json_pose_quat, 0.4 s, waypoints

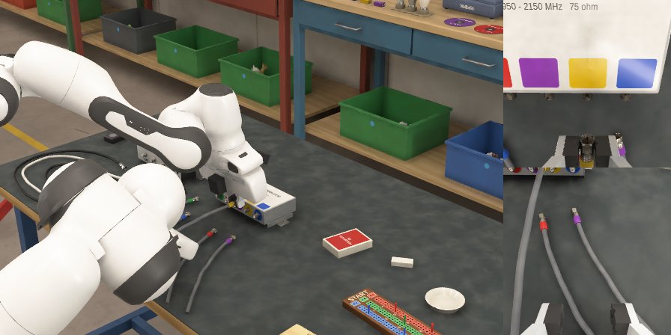R 613 71 74, 77 16 -62, 21 -98 1, 36. L 797 173 71, 14 3 -99, 21 -98 0, 12. Camera 49 -1336 968, 42 80 -44, 88 -48 -3
{"right": {"position": [0.613, 0.071, 0.074], "rotation": [0.043, -0.895, -0.097, -0.434], "gripper": 0.036}, "left": {"position": [0.797, 0.173, 0.071], "rotation": [0.008, -0.992, -0.106, -0.073], "gripper": 0.012}}

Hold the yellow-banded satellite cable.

{"right": {"position": [0.614, 0.077, 0.072], "rotation": [0.046, -0.891, -0.095, -0.442]}, "left": {"position": [0.797, 0.173, 0.072], "rotation": [0.008, -0.992, -0.107, -0.072], "gripper": 0.007}}
